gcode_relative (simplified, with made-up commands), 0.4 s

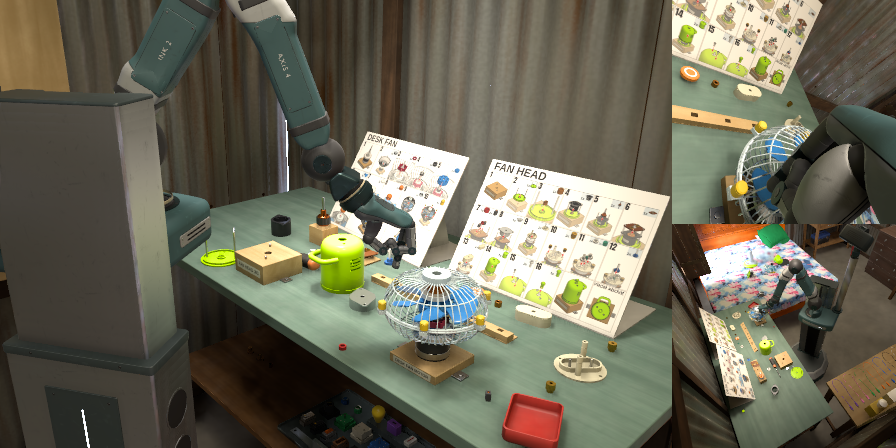R 184 -437 174, 2 -7 -100, 24 -97 7, 0, tips 21 44 80, 17 50 125, 6 44 75. Base. Camera -836 -598 615, 91 24 -33, 26 -97 0

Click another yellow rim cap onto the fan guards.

G91 G1 X-64.6 Y6.1 Z-0.2 A0.1 B0.2 C-7.9 S0.0
M100 (index) 0.6 -2.8 -0.8
